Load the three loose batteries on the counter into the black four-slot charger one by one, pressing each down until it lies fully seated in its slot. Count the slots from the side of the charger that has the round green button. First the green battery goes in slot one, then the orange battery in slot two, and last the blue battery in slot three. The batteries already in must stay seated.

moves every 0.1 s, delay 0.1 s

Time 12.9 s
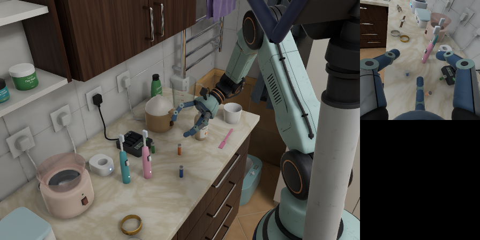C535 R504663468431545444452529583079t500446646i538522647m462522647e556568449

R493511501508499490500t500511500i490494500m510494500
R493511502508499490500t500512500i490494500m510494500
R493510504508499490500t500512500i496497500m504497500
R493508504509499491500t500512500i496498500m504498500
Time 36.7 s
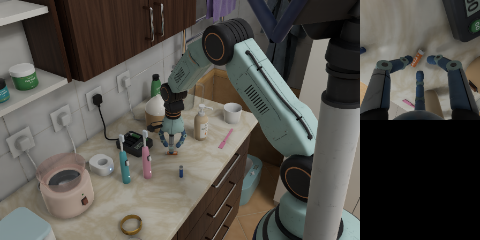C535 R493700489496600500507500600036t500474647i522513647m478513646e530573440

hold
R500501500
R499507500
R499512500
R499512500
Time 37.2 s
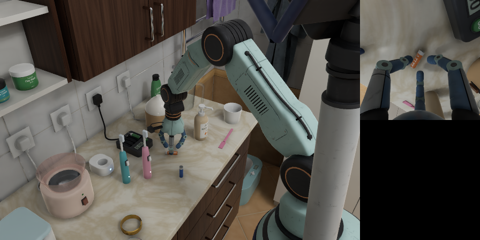C535 R493702489497600500507500600036t500474647i523513647m478513646e530574440

R499509500
hold
R500501500
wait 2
R500500500m499500501
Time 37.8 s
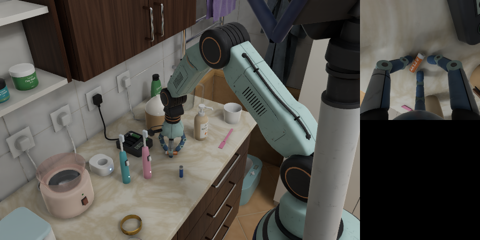C535 R493705489497600500507500600036t500474647i523513647m478513646e528577442

R500499500t500506500i496498500m503498501
hold
Rt500506500i496498500m504497500
Rt500506500i496498500m505497500
Rt500506500i496498500m505497500
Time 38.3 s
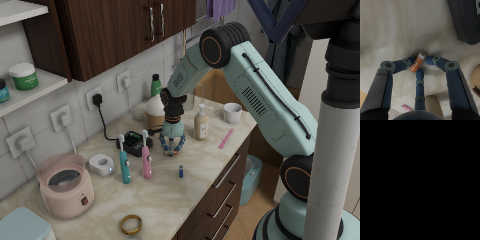C535 R493705489497600500507500600026t500480647i519511647m481511647e529576442

Rt500506500i496498500m505497500
Rt500501499i496497500m506497499
Ri495497500m506496499
Ri495497500m506496499
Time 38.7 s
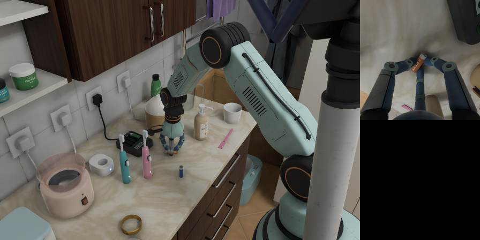C535 R493704489497600500507500600018t500483647i515509647m486509647e529576441

Ri495496499m505496499
Ri494496499m505496499
Rm505496499
Rt500502499i495496499m505496499
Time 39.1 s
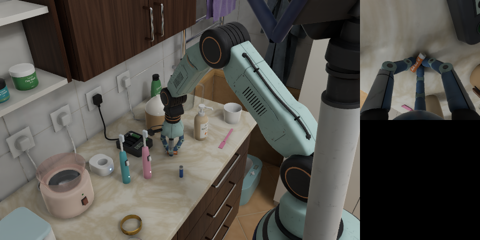C535 R493705489497600500507500600013t500481647i510507647m490507647e529576441

Ri495496499m505496499
Rt500502499i495496499m505496499
Rt500505498i496497497m504496497
Rt500508496i493495494m508494494
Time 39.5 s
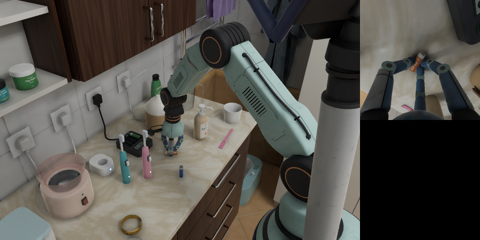C535 R493704489497600500507500600009t500480647i507505648m493505648e529576441

Rt500512495i489493492m512492491
R499498500
R495491500500501500500m510493493
R489483500500504500500
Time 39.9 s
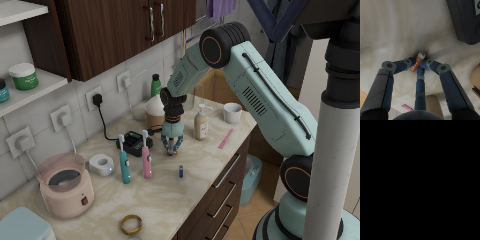C535 R492704489497600500507500600007t500481647i506505646m495505646e529576441

R477478501500508501500
R466477502500512501500
R460479505500514501500
R458483507500515501500
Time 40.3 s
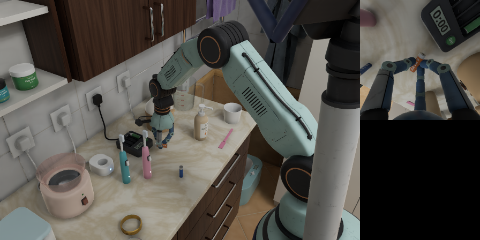C535 R481694490496600501521500598007t500482647i506505646m494505646e527575438

R458487511500516501500
R459490515500516501500
R463496520501515502500
R467503525501514502500
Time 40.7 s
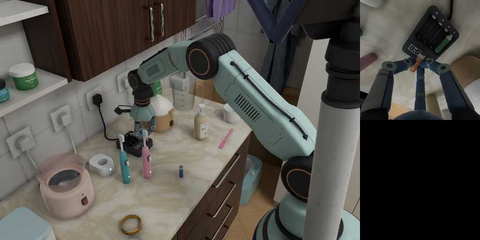C535 R462689496495600502544500590007t500482647i506505646m494505646e520583439

R477510523500509501500
R488513518500504501500
R496508510
R499502503501500501500
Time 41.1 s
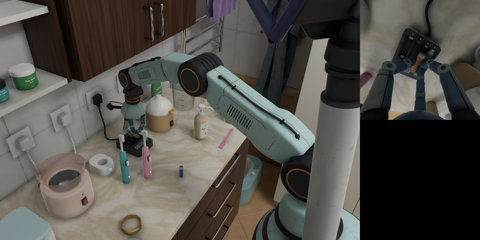C535 R454693505495600503554500584007t500482647i506505646m494505646e515598444

hold
R500500500
R500501500t500510496
R500504500t500509497i494495496m506495496
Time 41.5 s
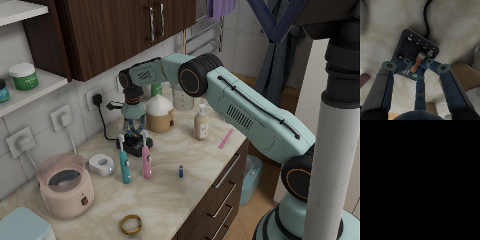C535 R454693505494600504554500584007t500482647i506505646m494505646e514599445

R500506500t500507499i500499499m499499499
R500506501t500505499i505502500m494502500
R500504501t500505499i506502501m494501500
R500502500t500505498i506501501m494501500
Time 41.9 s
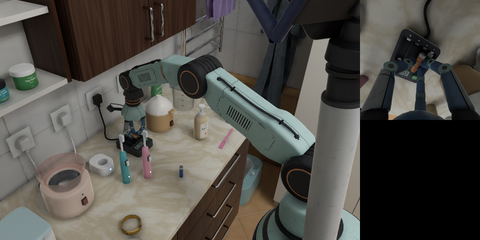C535 R454696505494600504554500584010t500482648i508507646m492507646e514600445

Rt500505499i505500501m495500501
R500500500t500502499i501500500m499500500
Rt500499500
Rt500499500
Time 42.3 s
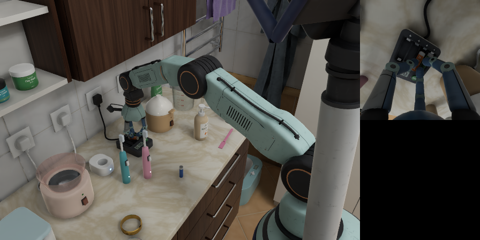C535 R454696505494600504554500584013t500487646i513507647m487507646e514600445

Rt500497501i500501500m499501500
Rm499501500
Rt500498500
hold
Rt500497500i503501500m498501500
hold
Rm498501500
hold
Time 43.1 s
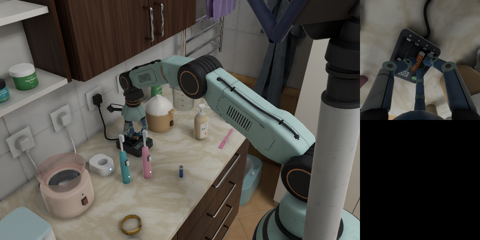C535 R454696505494600504554500584020t500482647i515509647m485509646e514600445

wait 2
R501493498503493502500
R502487497506486504500t500506500i495497500m504498500
R503489496507483505500
R503497497507483505500t500506500i495497500m504498500
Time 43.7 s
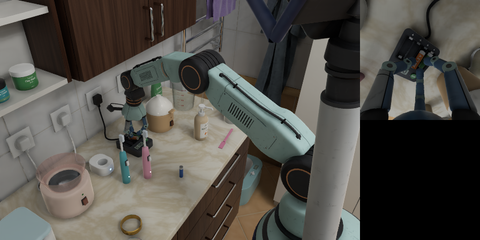C535 R454693505490599507545498589019t500483647i515509647m485509647e516594443

R502500497507484505500t500506500i495497500m504497500
R503501497507484504500t500506500i495497500m504497500
R503501497507483504500t500506500i495497500m504497500
R502501497507484504500t500505500i495497500m505498500
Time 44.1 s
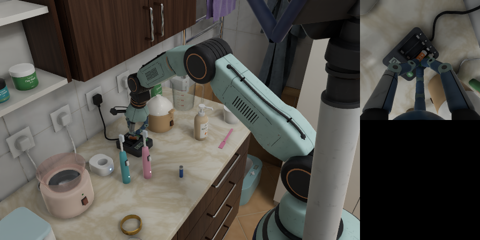C535 R455692503480597514521490597005t500491647i509505647m490506647e519586440

R501503499504491503500i496498499m505498500
R500505500t500503499i496498498m502499499
R498506501t500506497i493496496m505497497
R495505502500500500500t500505497
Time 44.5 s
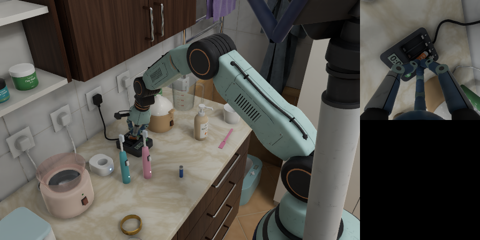C535 R455694503474595517507485599000t500493648i507505648m492505648e520583440

R495504502t500507496i491494495m508495496
R497506501t500512494i485490491m513491492
R499508501t500513493i483489489m515490490
R499508501t500514492i482488487m516490489
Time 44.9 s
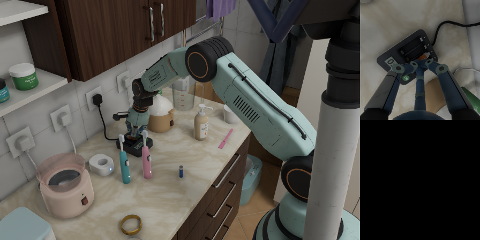C535 R454695503474595517507484599000t500494647i506504648m493505647e519586441

Rm516490489
Rt500515492i482488487m517490489
hold
hold
R500495500t500512493i485490490m513492491
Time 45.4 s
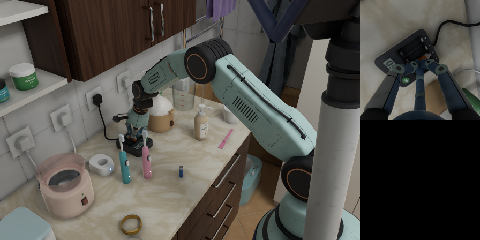C535 R454697504474595517507485599000t500495647i505504648m494504647e519587441

R502488499500499500500t500510494i487491491m511493492
R515481492498497500500t500502497i494496495m505497496
R530480484497494499500t500490499i508504498m492504499
R537484480496491499500t500476501i517509499m483509500
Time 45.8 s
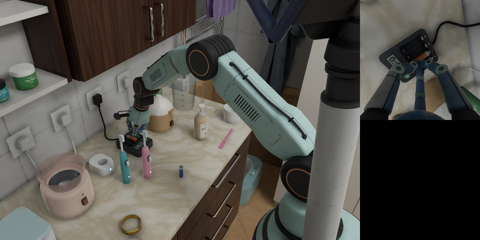C535 R456692502474595515505486599000t500494647i506504647m493504646e521582440

R540491478494489500500t500481501i518510500m483509501
R540495476493488501500t500487500m488507501
R539497474494487502500
R538497472495487503500
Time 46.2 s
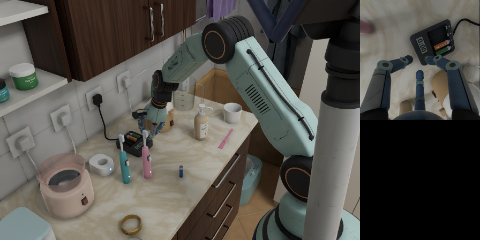C535 R473687492471596504489493599036t500473647i522513646m478513647e531570437

R537498470495487505500
R536498469496486507500
R534497469498487508500
R532497469500488509500
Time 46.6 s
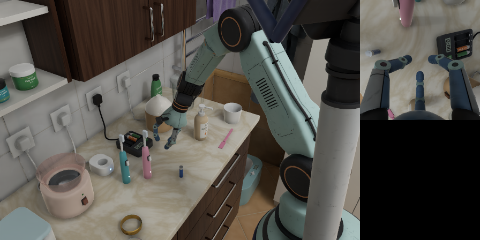C535 R489686478464593492470497595040t500472647i524514647m476514647e540561434

R530498470502489510500
R526499473504490510500
R523500474506491510500
R521504475507492509500
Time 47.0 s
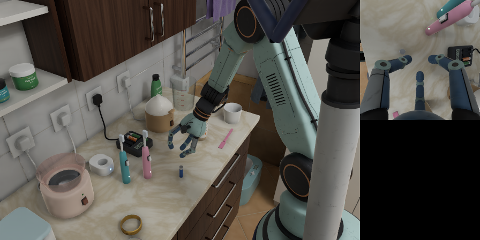C535 R501684465452587488456488589040t500472647i525514647m476514647e548555430

R517508479508494507500
R509513486507496504500
R502515491504498501500
R499510496502499500500
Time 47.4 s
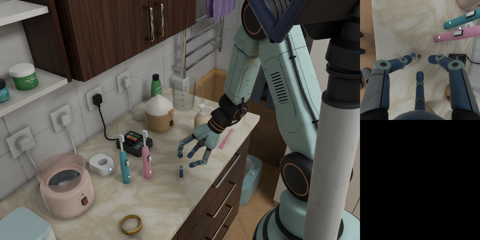C535 R508687456443582493451473583040t500472647i525514647m476514647e551554430

hold
hold
hold
R491507501
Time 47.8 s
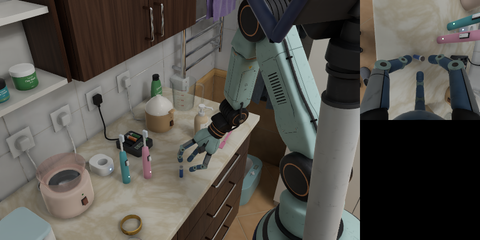C535 R508690455443582494450471582040t500472647i525514647m476514647e549556432

R482514501t500504500i497498500m503498500
R483513501t500504499i496497499m504497499
R488509500t500503500i497498500m502499500
R495505499t500503499i497498499m503498499
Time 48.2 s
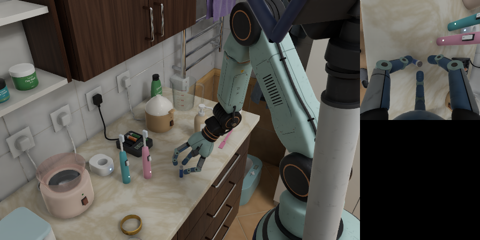C535 R502694455443582494450472582035t500475647i523513646m478513646e545559434

Rt500499500i501500500m499500500
Rt500499500i500500501m500500501
Rt500505501i496498501m504498501
Rt500501500i499500500m501500500
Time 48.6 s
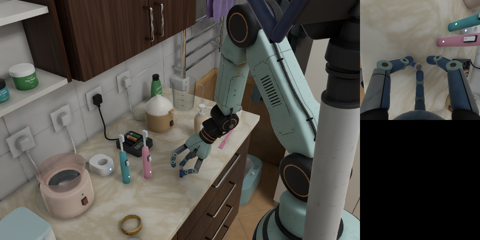C535 R501696455443582494450471582033t500475646i521512647m479512647e544560435

Rt500505498i494497497m506497497
Rt500505500i495497500m505497500
Rt500504501i497498501m503498501
Rt500502501i498499501m502499501
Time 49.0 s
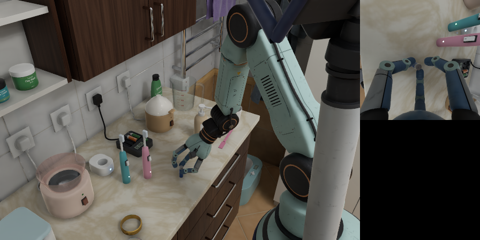C535 R501696455443582494450471582021t500482646i516509646m484509646e544560435

hold
Rt500505498i494497497m506497497
Rt500503500i497499500m502499500
Rt500502499i497498499m503498499
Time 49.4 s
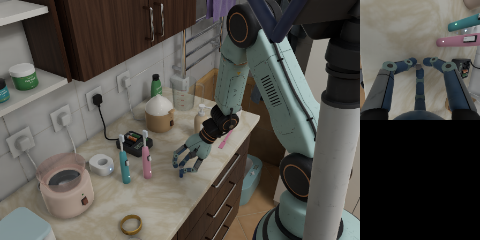C535 R501696455443582494450471582015t500484646i513507645m487508646e544560435

Rt500503499i497498499m504497498
Rt500504498i496497498m506496497
Rm505496498
Ri498499499m504496498
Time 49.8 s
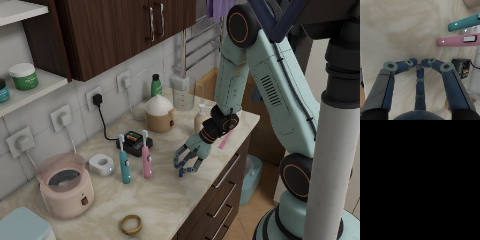C535 R501696455443582494450471582011t500485646i510506645m488508646e544560435

hold
R500499500t500503499i500501500m502497499
R500497500
R499493501m502496499
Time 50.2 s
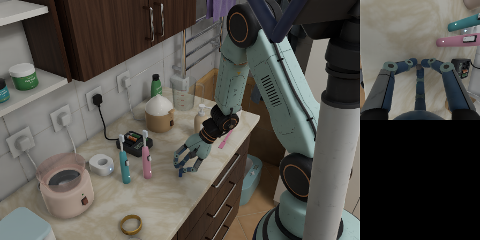C535 R501695455443582494450471582012t500485646i510506645m488508646e544560435

R496479506500498502500i500499500
R493467514501495504500
R493468524501490504500
R495479533501486502500
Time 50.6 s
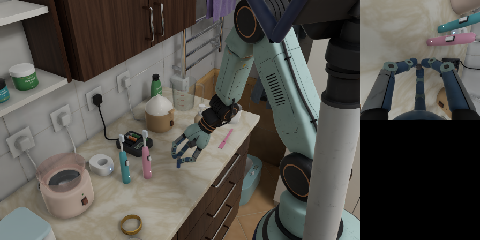C535 R499685459440580492447468579012t500485646i510506645m488508647e547556431

R500493539500485500500i498499499m504496497
R506504539500485499500
R512517535500487497500
R515526529500489496500
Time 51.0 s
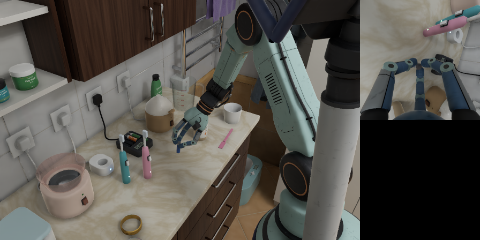C535 R500683475444580479430469564011t500485646i510505645m488507646e549560438

R511527518500493498500t500504498
R505523508500497499500m503496498
R501515502
R500508500
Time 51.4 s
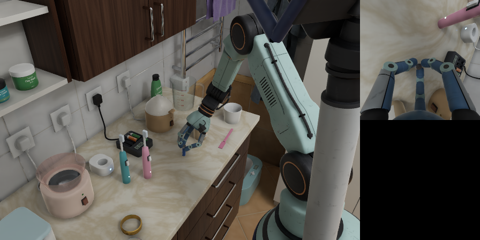C535 R504694482449582473424472558011t500485646i510505645m488507646e548571449

R499504499501500499500
R497502498502500497500
R494500497503500495500
R491500495504500493500
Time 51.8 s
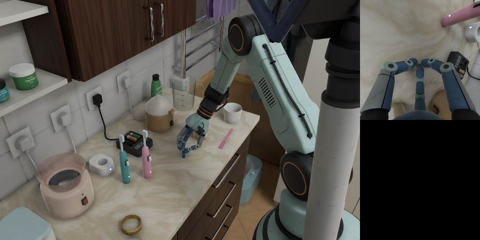C535 R504696482452584475423473557011t500485646i510506645m488508646e547572450

R489501493505500490500t500503499i501500500m502496498
R488503493506500487500
R486506492507500486500i499500500m502496499
R486507493508501486500
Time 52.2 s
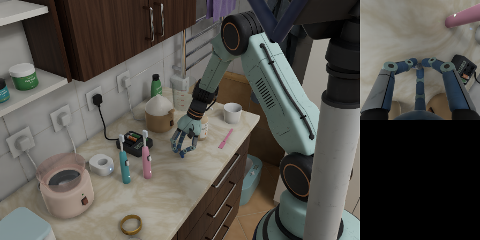C535 R499697479466592482419481555012t500485646i512506645m488508645e542569444

R487509493508501486500
R489510494507500487500
R491510495506500489500
R493509497505500490500t500502499m502497498
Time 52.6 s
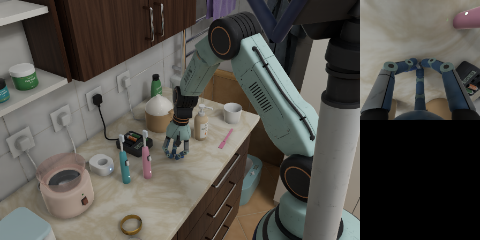C535 R495701477486599492416492554012t500485646i510506645m487508646e534569438

R495508498504500492500t500501500i501500500m501499500
R497506498503500494500t500499500i501501500m499501500
R499502499502500497500t500497500i503502500m497502500
R501497500501501499500t500495500i505503501m495502500
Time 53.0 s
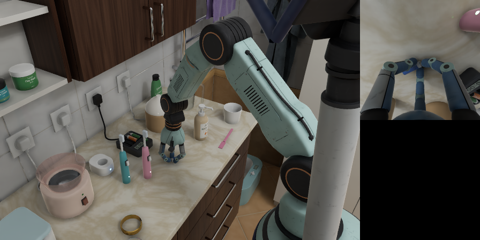C535 R493704476497600498415498553013t500484646i511506645m487508646e528572436

R503492502500508500500t500491500i510506501m491505500
R504490504499514500500t500492500i509505501
R505493505499516500500i507504501
R505496506500517500500
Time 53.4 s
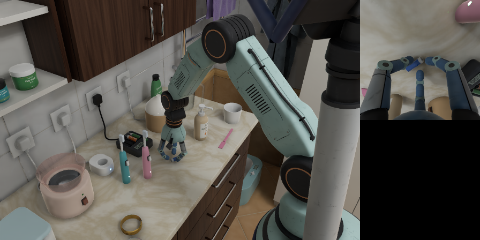C535 R494701477497600498424499565032t500475646i519512646m479512646e529570435

R505497505500517500500
R505498505499517500500
R505499505499517499500i501500500
R504499505499515499500
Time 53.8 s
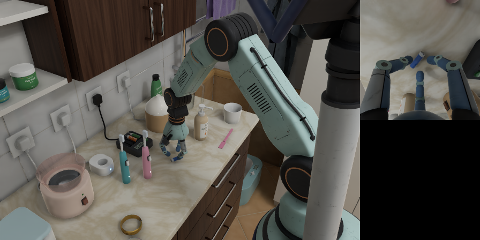C535 R497700479497600498444499583036t500474646i522513647m478513646e531569436

R502499503500510500500
R501500501
R500500500500500500500
hold
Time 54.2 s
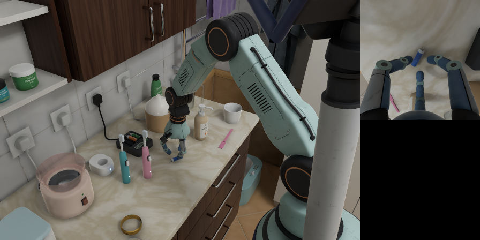C535 R497700480497600499454500589036t500474646i522513647m478513646e532569437

R500501500
R499507499500498500500
R498512499500497500500
R498512500500497500500
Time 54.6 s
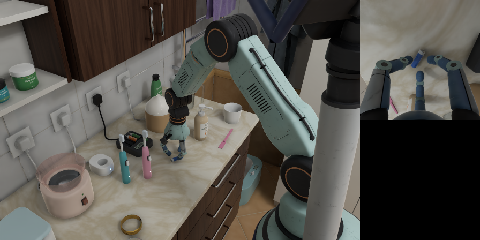C535 R497702480497600498452500588036t500474646i522513647m478513646e531570437

R499509500500497500500
R499505500
hold
hold
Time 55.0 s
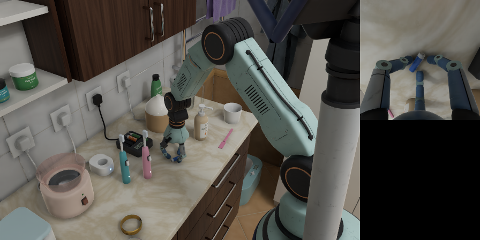C535 R497705480497600498449500586036t500474646i522513647m477513646e530572438

R500500499
R500499499t500504500i496498500m504498500
R500499500
Rt500504500i496497500
Rt500504500i495497500m504498500
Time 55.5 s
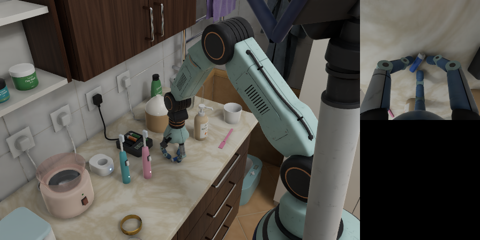C535 R497705480497600498449500586031t500477646i520512647m480512646e530572438

Rt500504500
Rt500504500i495498500m504498500
Rt500504500i495497500m504498500
Rt500504500i495497500m504498500
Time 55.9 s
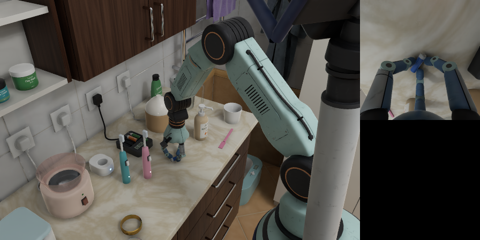C535 R497705480497600498449500586021t500481646i515509647m483510646e530572438

Rt500499500i495497499m504498500
Rt500499500i494496499m504497500
Ri494496499m504497500
Ri499499500m504497500
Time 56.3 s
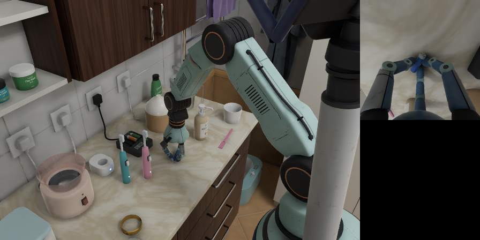C535 R497704480497600498449500586015t500481647i511507647m487508647e530572438

Rm505497500
Rm505496499
Rm505496499
Rt500503499i498498499m502497499
